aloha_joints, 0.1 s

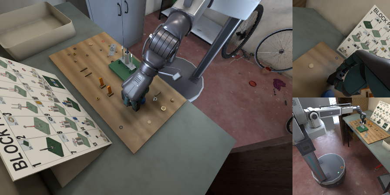R joints -3 78 161 -12 -42 20, 789 28 872, 0 1 -100, 98 -18 0, 18, tips 15 29 122, 24 62 123, 6 63 123, -8 30 71, -17 30 62. Torso joints 705. Base. Camera 989 154 1325, -46 -21 -86, -57 82 11
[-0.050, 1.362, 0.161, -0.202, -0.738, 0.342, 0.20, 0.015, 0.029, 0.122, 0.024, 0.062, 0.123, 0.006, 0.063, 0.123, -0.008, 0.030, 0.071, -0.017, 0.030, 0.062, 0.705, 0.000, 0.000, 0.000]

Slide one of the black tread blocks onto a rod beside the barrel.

[-0.051, 1.365, 0.161, -0.202, -0.741, 0.342, 0.04, 0.016, 0.039, 0.119, 0.023, 0.058, 0.122, 0.006, 0.058, 0.121, -0.008, 0.029, 0.068, -0.016, 0.030, 0.060, 0.705, 0.000, 0.000, 0.000]
